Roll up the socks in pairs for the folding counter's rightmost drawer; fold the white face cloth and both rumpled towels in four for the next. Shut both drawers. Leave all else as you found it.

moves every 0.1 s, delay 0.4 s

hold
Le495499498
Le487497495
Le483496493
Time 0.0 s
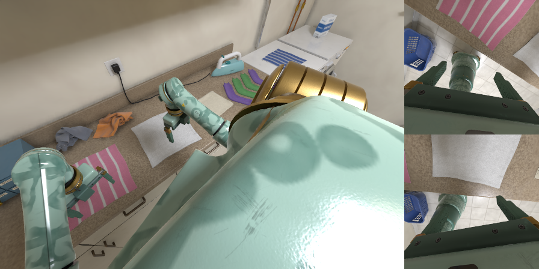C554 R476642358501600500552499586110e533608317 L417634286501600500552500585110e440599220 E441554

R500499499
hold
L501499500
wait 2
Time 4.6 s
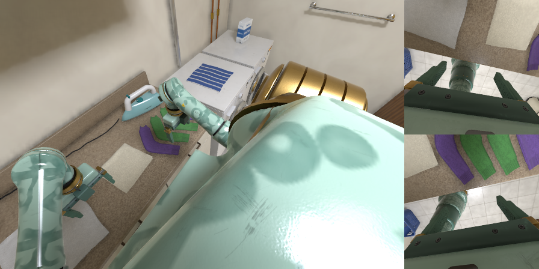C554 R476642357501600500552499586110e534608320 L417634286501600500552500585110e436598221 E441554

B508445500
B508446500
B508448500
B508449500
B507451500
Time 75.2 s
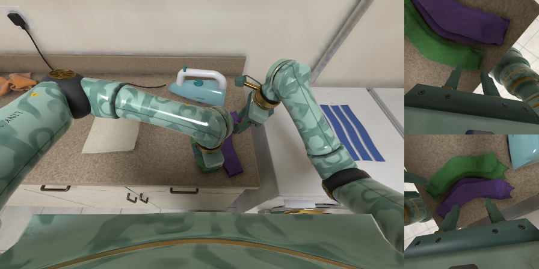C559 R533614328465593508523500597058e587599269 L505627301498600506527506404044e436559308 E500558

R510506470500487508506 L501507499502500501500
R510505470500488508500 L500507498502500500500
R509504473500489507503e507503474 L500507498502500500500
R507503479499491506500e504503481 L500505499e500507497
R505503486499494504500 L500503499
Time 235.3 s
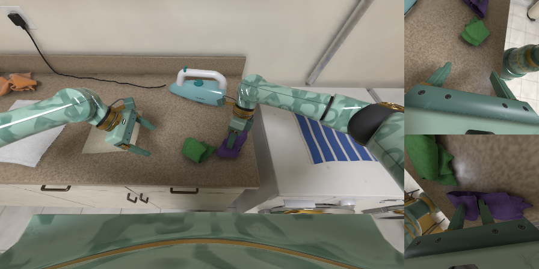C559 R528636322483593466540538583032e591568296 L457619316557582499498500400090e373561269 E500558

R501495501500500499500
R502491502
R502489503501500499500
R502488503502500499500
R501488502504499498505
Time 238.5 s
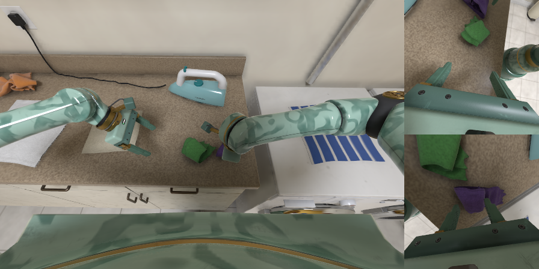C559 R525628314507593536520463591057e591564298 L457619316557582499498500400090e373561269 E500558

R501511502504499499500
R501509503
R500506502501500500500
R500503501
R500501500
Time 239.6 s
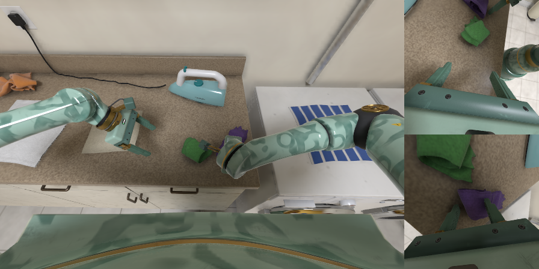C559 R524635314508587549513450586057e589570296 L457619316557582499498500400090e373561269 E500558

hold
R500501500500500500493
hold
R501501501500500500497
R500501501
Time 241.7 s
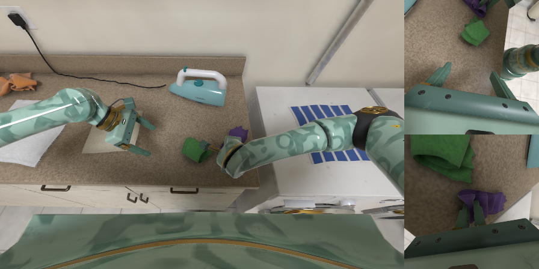C559 R524637315508586550513450585011e589571296 L457619316557582499498500400090e373561269 E500558

hold
R500501499
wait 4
R500500499497500501500
R499498498493501502500
R498495496490502502500
R498493495487503502500
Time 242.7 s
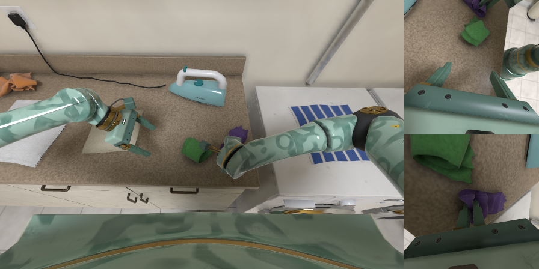C559 R524637315508586550513449585009e589571296 L457619316557582499498500400090e373561269 E500558

R498492495485504503500
R497490495484504503500
R497490495484504503500
R497490496484504504500
R499491498484505504500
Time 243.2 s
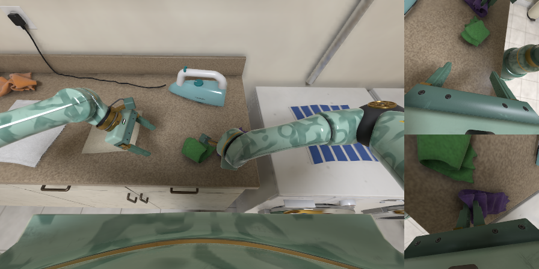C559 R524635314506594533518466592008e591567297 L457619316557582499498500400090e374561269 E500558

R500492500484505504500
R502495503485505505500
R503497505485506506500
R504498506485507505500
R504497507485506505500
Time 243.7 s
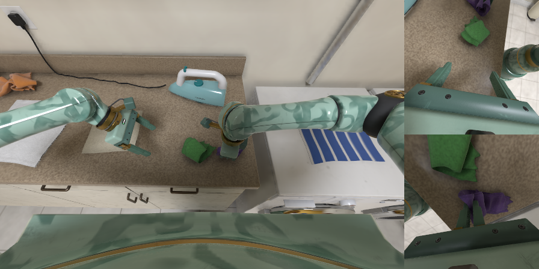C559 R523630312501600505527495596008e592562299 L457619316557582499498500400090e373561269 E500558

R504497508485506506500
R504498508485507506500
R505499507486507506500
R505500507486507506500
R505502507486507507500
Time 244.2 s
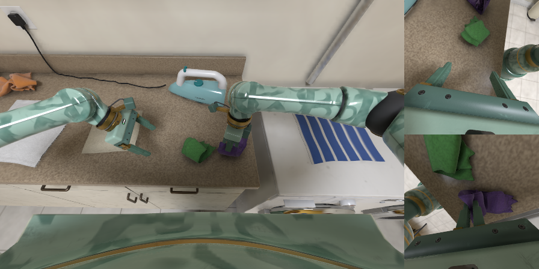C559 R525629316490597478536524590008e594561298 L457619316557582499498500400090e374561268 E500558

R505503508487507507500
R505504508488508507500
R505504507488508507500
R505505506488507507500
R505506506489506507500
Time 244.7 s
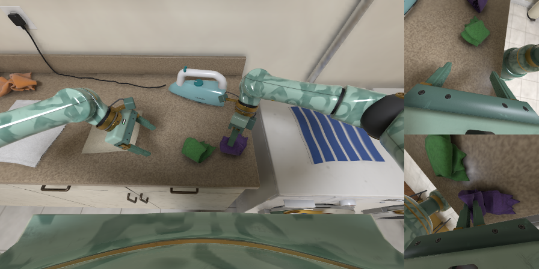C559 R527629319475587457543550575008e594564297 L457619316557582499498500400090e373561268 E500558

R504508505491506506500
R504508503493505505500
R503507502495503504500
R502505501497502502500
R501503501498501501500
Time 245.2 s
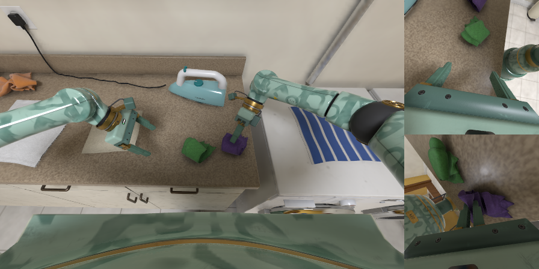C559 R530632323459572445543569558008e590568297 L457619316557582499498500400090e373561268 E500558

hold
hold
hold
hold
R500500500503500498500
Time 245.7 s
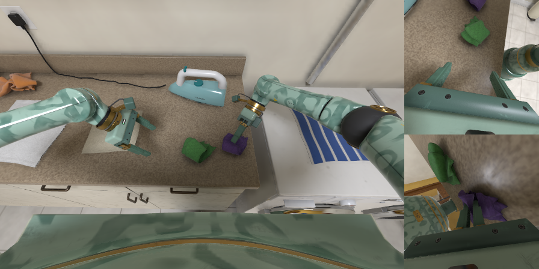C559 R531635324454567442542574552008e588571297 L457619316557582499498500400090e373561269 E500558

R500500500505500496506
R501500500505500496500
R501500501505500496500
R501500501506500496500
R501500501506500496506
R501501501506500495500
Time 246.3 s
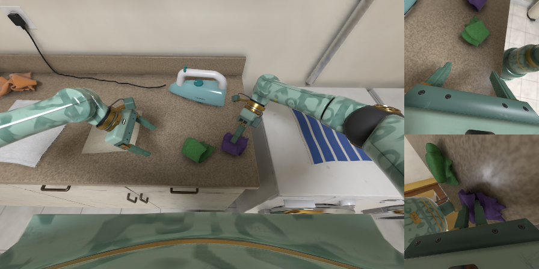C559 R531635324457572446545569556014e590570296 L457619316557582499498500400090e373561269 E500558

R501501501507501494505
R502501501508501494500
R502500502508500494504
R502500502508500494500
R502500502508500493505
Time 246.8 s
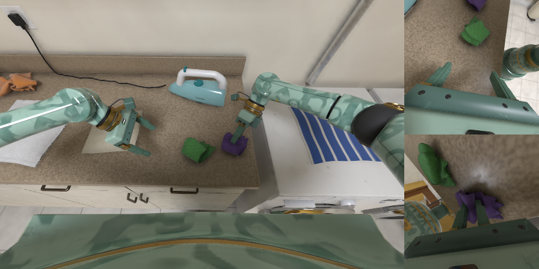C559 R531635325463581454551558563025e593568296 L457619316557582499498500400090e373561268 E500558

R502500502508500493500
R501500502508500494500
R501500501505500496500
hold
hold
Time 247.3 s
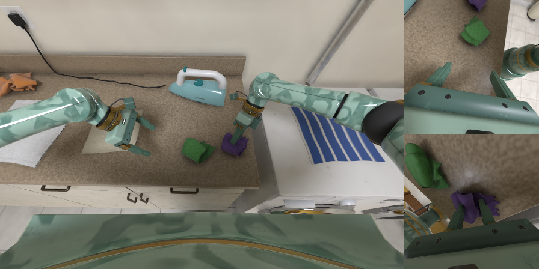C559 R532635326474591467557542570034e596565295 L457619316557582499498500400090e373561269 E500558

hold
R501497500501500500500
R502493501
R503488502501499499500
R502484502502499499503
R501483500503499498500
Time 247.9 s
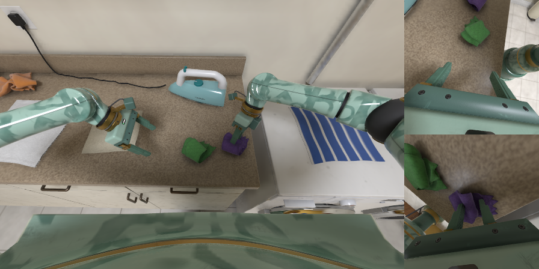C559 R533635326477593471559537572034e597564295 L457619316557582499498500400090e373561268 E500558

R500484496505498497507
R498485492506497496500
R496486488507497495506
R494486487508496494500
R494487486508496494507
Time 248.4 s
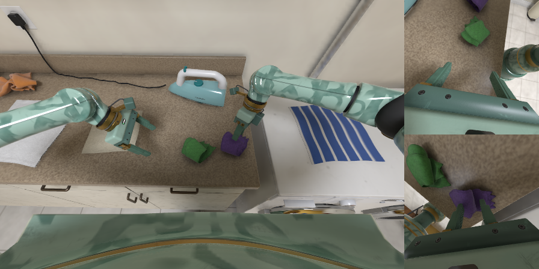C559 R534628327480595476558531575044e599559296 L457619316557582499498500400090e373561268 E500558

R494487486508496494500
R495488486508496494505
R495488487507496495500
R495489488506496495503
R496491491505497496500
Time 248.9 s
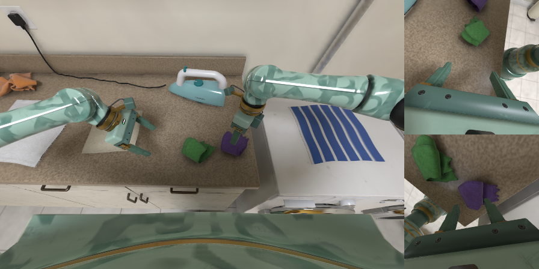C559 R531621320491599489556514582057e600554297 L457619316557582499498500400090e373561269 E500558

R497494494504498497500
R499497496
hold
hold
hold
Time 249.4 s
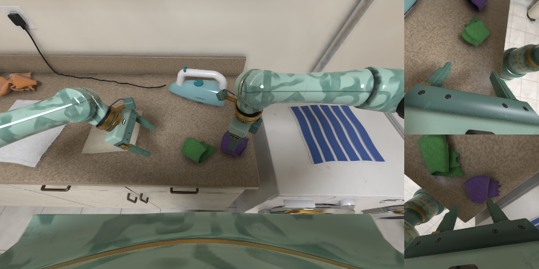C559 R528616315499600500551500586065e598549299 L457619316557582499498500400090e374561269 E500558

B500501500
B499505500
B497512500
B495518500
B494524499
B493530499
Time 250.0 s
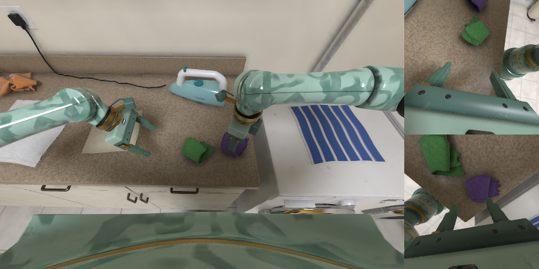C559 R528616315500600500551500586065e598549299 L457619316557582499498500400090e373561268 E500558

B492535499
B491539499
B490542499
B489546500
B488548500
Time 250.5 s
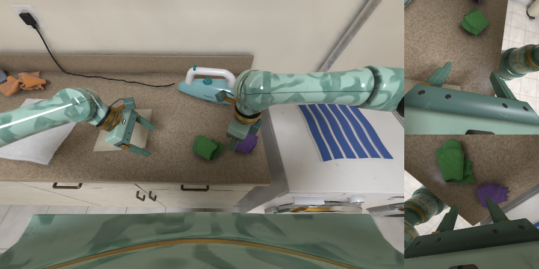C559 R528616315500600500551500586065e598549299 L457619316557582499498500400090e373561268 E500558

B488550499
B488550499
B488550499
B489548499
B489546499
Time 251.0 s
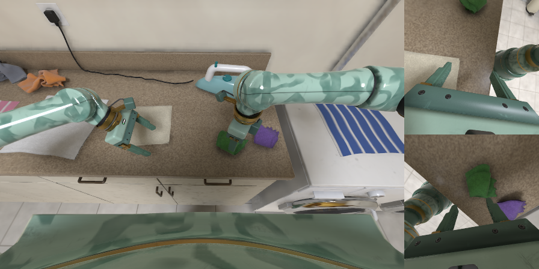C559 R528616315500600500551500586065e598549300 L457619316557582499498500400090e374561269 E500558

B490543499
B491540499
B491536499
B492531499
B494525500
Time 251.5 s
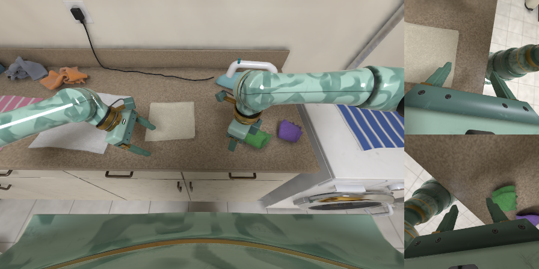C559 R529616315500600500551500586065e598549300 L458619316557582499498500400090e374561269 E500558

B496519500
B497513500
hold
hold
hold
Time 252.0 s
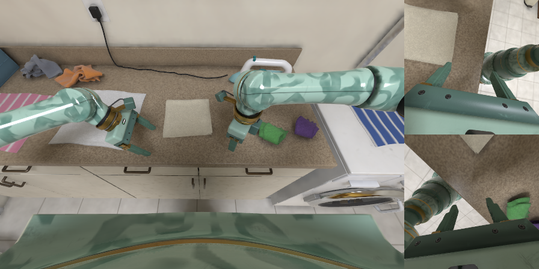C559 R529616315500600500551500586065e599549300 L458619316557582499498500400090e374561269 E500558

hold
hold
R503502496501498500500
R507504491502496499496
R513508486502494499500
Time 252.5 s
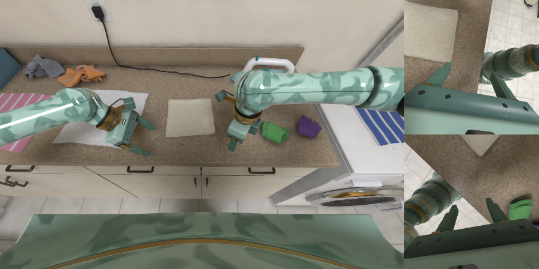C559 R528616315500600500551500586065e598549299 L457619316557582499498500400090e373561268 E500558

R516510482503493499496
R518512479504491499500
R519513478504490498496
R520514477504490498500
R520514478505490498497
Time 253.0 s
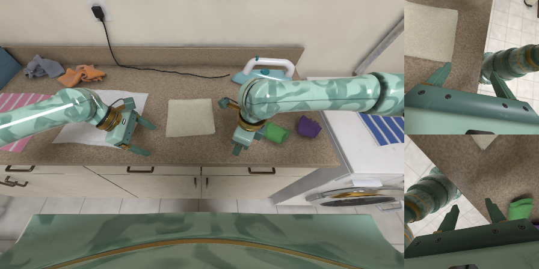C559 R533619310501600503544497590057e603551296 L457619316557582499498500400090e373561268 E500558

R520515479505490498500
R519516481507491498500
R518519484509492498500
R517521488512493497495
R516523492514495497500
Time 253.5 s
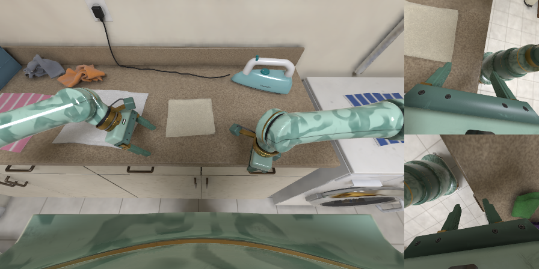C559 R543626298503599512527488596050e612556287 L457619316557582499498500400090e373561269 E500558

R514524493516495498500
R514524494516495498500
R515523494516495498495
R514522495517495498500
R513521496517496499500
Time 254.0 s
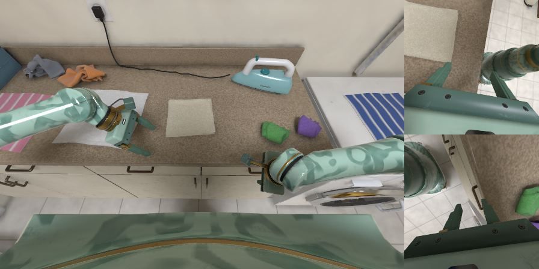C559 R552637292504594534514466593045e618565276 L457619316557582499498500400090e373561268 E500558

R510519498517497499500
R508516500517497499497
R505512501517497499500e494515493
R504510502517498499500
R503509503517498500500
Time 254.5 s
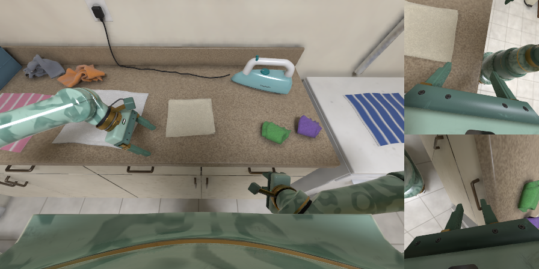C559 R558649290504580560505440580040e620573265 L457619316557582499498500400090e373561269 E500558

R503509503517498500500
R503508502516499500500
R503507502515499500497
R502505501511499500500
R502503501508499499500
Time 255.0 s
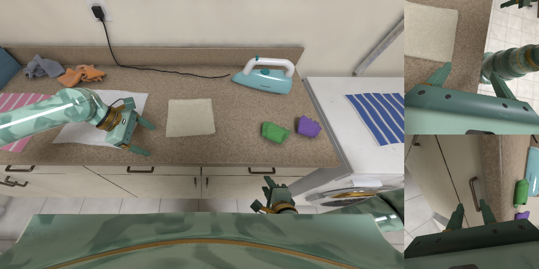C559 R560654291501558581501419558037e617581261 L457619316557582499498500400090e373560269 E500558

R501502500
hold
hold
hold
hold
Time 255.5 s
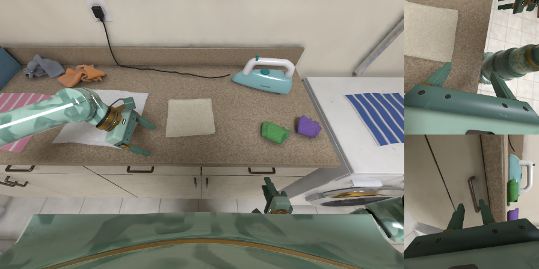C559 R561657292500542591500409542034e614586258 L457619316557582499498500400090e373561269 E500558

hold
R500500501
R500500503
R500500505501500501497
R500501506
R500501506500500500500e498499506
R500501505e498499506
R500501505e498499504
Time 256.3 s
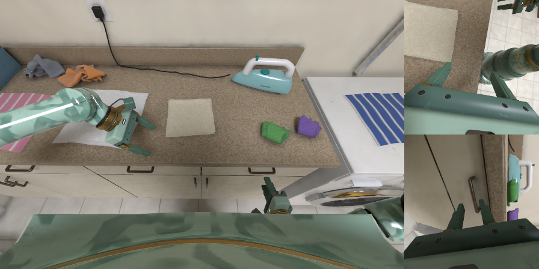C559 R561657293500542591500409542031e614586258 L457619316557582499498500400090e373561269 E500558

R501501505e499499503
R500501505
R500501505500500500497
R500501506
R500502506
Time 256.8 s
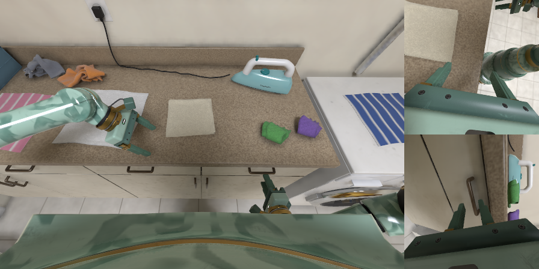C559 R562658296500542591500409542031e613586260 L457619316557582499498500400090e373561269 E500558

R500502505
R500502505
R500502505
R500502506
R500502505
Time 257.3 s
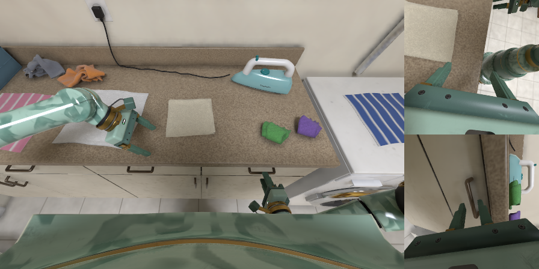C559 R562659299500542591500409542028e612586262 L457619316557582499498500400090e373561269 E500558

R501502505
R501502505
R500502505
R499502505
R500502505
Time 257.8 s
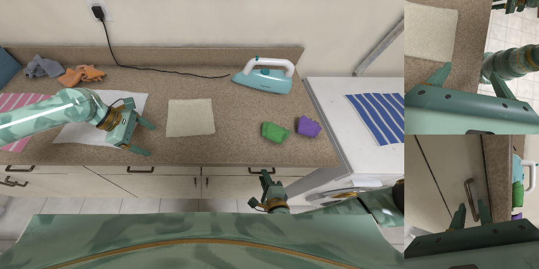C559 R562660302500542591500409542028e611586263 L457619316557582499498500400090e373561269 E500558

R500502505
R500501504
hold
R500500501
hold
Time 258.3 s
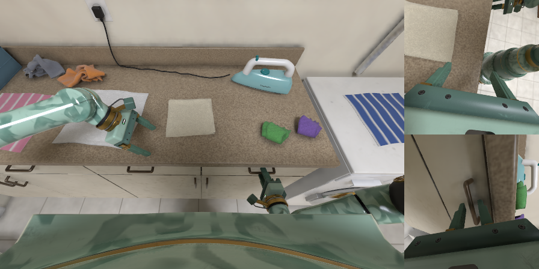C559 R562661305500542591500409542028e611586264 L457619316557582499498500400090e373561269 E500558

hold
R500500499500500500491
hold
hold
hold
R500499500500500500491
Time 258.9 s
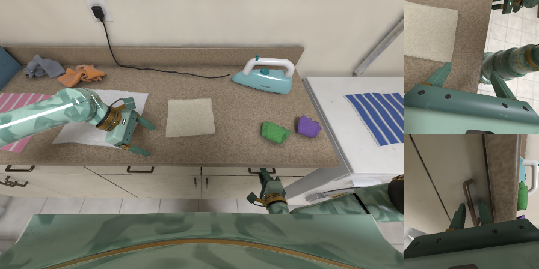C559 R562662305500542591500409542028e610586264 L457619316557582499498500400090e373561269 E500558

hold
R500500500500500500497
R500500500500500500495
R500500500500500501495
hold
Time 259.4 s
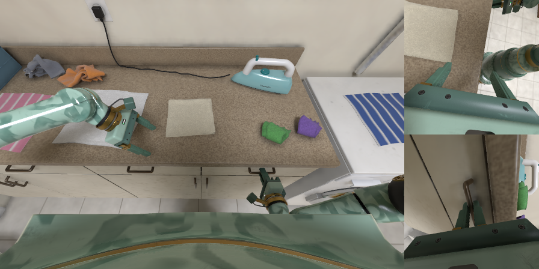C559 R562662305500542591500409542011e610586264 L457619316557582499498500400090e373561269 E500558

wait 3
R500500498
R500500494
R500500488
R500500482
R500500477
R500500475
R500500474500500500500
R500500475
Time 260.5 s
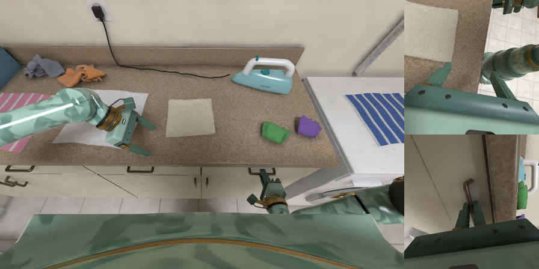C559 R562662302500542591500409542010e611587262 L457619316557582499498500400090e373561268 E500558

R500500475
R501500475
R501500475
R501500475
R501500475
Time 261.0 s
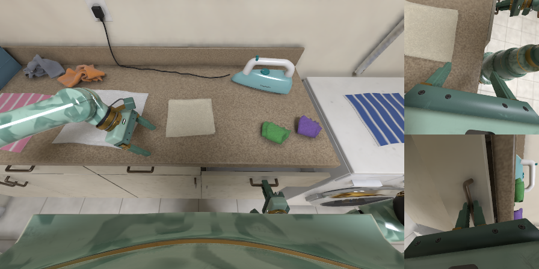C559 R562662290500542591500409542010e612590255 L457619316557582499498500400090e373561268 E500558

R501500475
R501501475
R501501475
R501501474
R501501474
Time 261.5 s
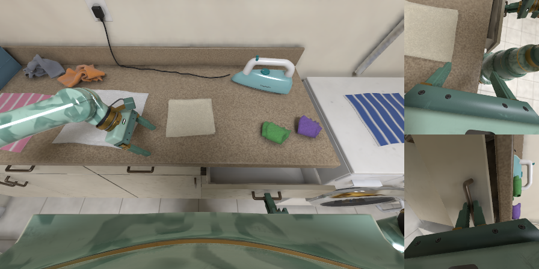C559 R561662278500541591500409541010e612592247 L457619316557582499498500400090e374560268 E500558

R502501475
R502501475
R502501476
R502501477
R502501480
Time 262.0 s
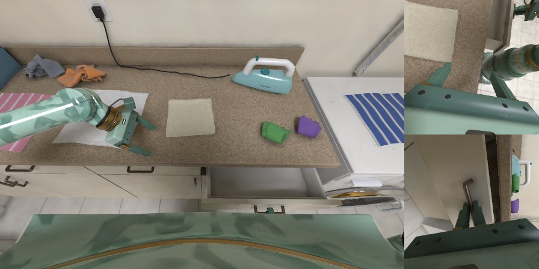C559 R561661265500541591500409541010e612594239 L457619316557582499498500400090e374561268 E500558

R502501485
R502501491
R502501495
hold
hold
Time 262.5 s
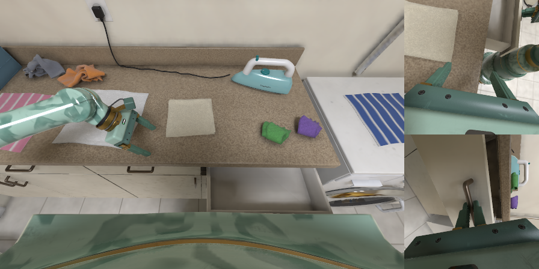C559 R561661254500541591500409541010e611595233 L458619316557582499498500400090e374561269 E500558

hold
B496500500
B484501500
B471501500
R502501494 B467501500
B475500500
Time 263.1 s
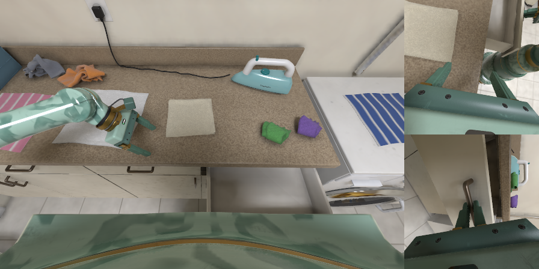C559 R561661253500541591500409541010e611595231 L457619316557582499498500400090e374561268 E500558

hold
hold
hold
hold
hold
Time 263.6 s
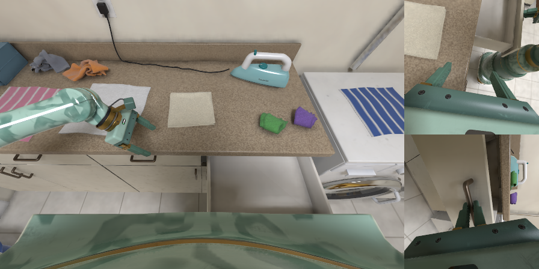C558 R561662253500541591500409541010e611595234 L458618317557582500498501400090e374561271 E500558

hold
hold
hold
hold
R500500500500500500500
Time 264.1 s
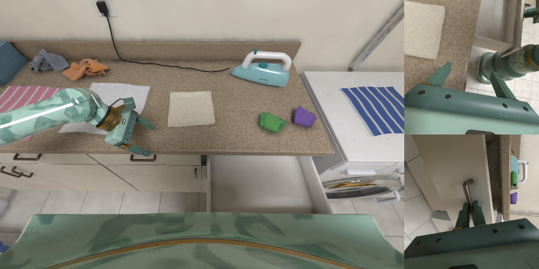C558 R561661253500542591500409542010e611595232 L457619316557582499498500400090e374561269 E500558

hold
hold
hold
R501500500500500500510
hold
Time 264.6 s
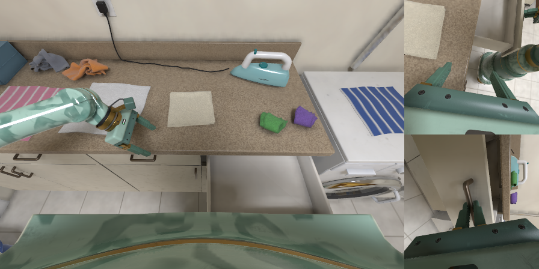C559 R561661253500542591500409542010e611595232 L457619316557582499498500400090e373561269 E500558

hold
hold
R500499500500500500511
hold
hold
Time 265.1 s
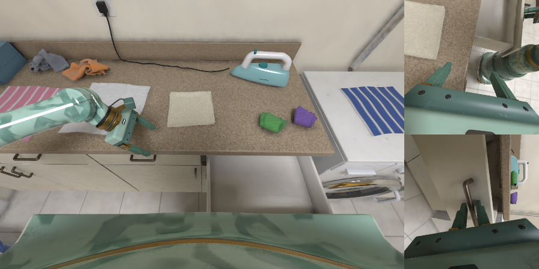C559 R561662253500542591500409542020e611595232 L457619316557582499498500400090e373561269 E500558

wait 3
R500497494
R501494488
R503488484
R506482484500500500504
R510474489
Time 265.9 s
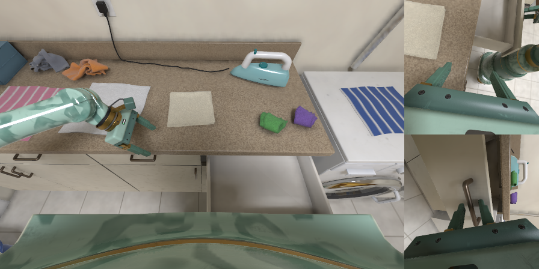C559 R561661252500542591500409542031e611595231 L457619316557582499498500400090e373561268 E500558

R514469497500500500503
R516467504e521477506
R518467509500501500504e521475509
R518472516500502500500
R518478522500503500503
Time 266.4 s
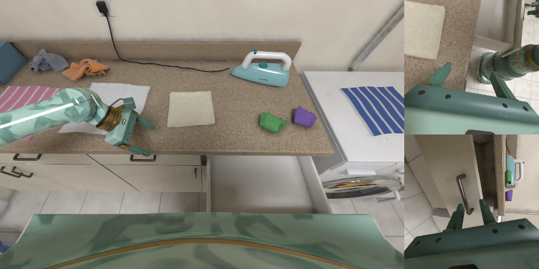C559 R565650246500542591500409542038e617589228 L457619316557582499498500400090e373561269 E500558

R518484529500504500500
R518489533499505500504
R518492536499506500500
R518493537499506500504
R517493537498506501500
